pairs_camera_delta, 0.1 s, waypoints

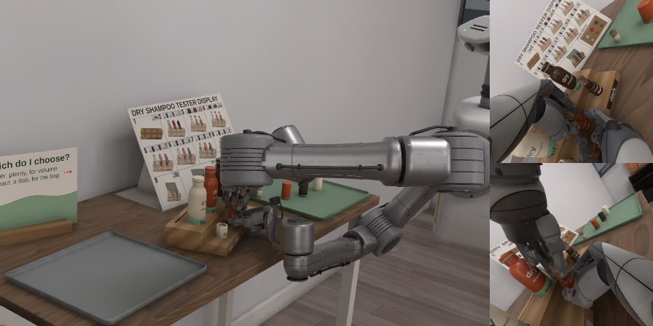R -27 143 1686, -91 8 40, 37 -23 90, 11, tips 16 32 133, 16 70 135, 7 48 68, -11 46 60. L -25 108 1678, -34 93 16, 62 35 -70, 12, tips 16 -37 134, 25 -66 135, 6 -64 134, -11 -43 65. Base. Camera 1497, 7 -96 -28

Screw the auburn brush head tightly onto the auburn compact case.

R: position x=+1 y=+0 z=+0 rotation rx=+0.2 ry=-0.4 rz=-0.2 grip=-11 thumb thumb_x=+1 thumb_y=+15 thumb_z=-5 index index_x=+1 index_y=-13 index_z=-3 middle middle_x=+0 middle_y=+0 middle_z=+0 ring ring_x=+0 ring_y=+0 ring_z=+0 | L: position x=-2 y=+2 z=-3 rotation rx=-3.2 ry=+34.2 rz=+9.6 grip=-12 thumb thumb_x=+1 thumb_y=-19 thumb_z=-6 index index_x=-2 index_y=+10 index_z=-3 middle middle_x=+0 middle_y=+8 middle_z=-3 ring ring_x=+0 ring_y=-1 ring_z=-4 | base forward=+0 left=-1 turn_left=+0.0
